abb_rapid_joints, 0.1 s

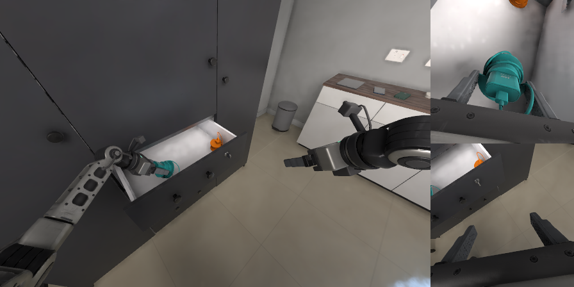R joints 107 73 -111 135 63 -54 -133, 424 -207 321, 56 26 -79, 42 -91 0, 94. L joints 14 33 -7 84 -120 68 -34, 512 287 110, 44 -44 -78, -58 -81 13, 78. Torso joints 445. Base. Head 6 42. Camera 123 8 625, 74 7 -67, 10 -100 0
T_ROB_R: MoveAbsJ [106.7,73.2,-111.3,135.2,62.6,-53.7,-133.3], vmax, fine, tool0;
T_ROB_R: g_MoveTo 93.9;
T_ROB_L: MoveAbsJ [14.4,32.5,-6.6,84.4,-119.6,68.1,-34.4], vmax, fine, tool0;
T_ROB_L: g_MoveTo 77.9;
Set_torso [444.7];
Set_base [0.0,0.0,0.0];
Set_head [5.6,42.0];

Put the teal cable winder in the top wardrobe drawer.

T_ROB_R: MoveAbsJ [106.8,73.2,-111.3,135.2,62.8,-53.7,-133.4], vmax, fine, tool0;
T_ROB_L: MoveAbsJ [18.0,29.3,-9.8,79.3,-124.9,68.1,-34.0], vmax, fine, tool0;
T_ROB_L: g_MoveTo 68.0;
Set_head [5.5,42.0];
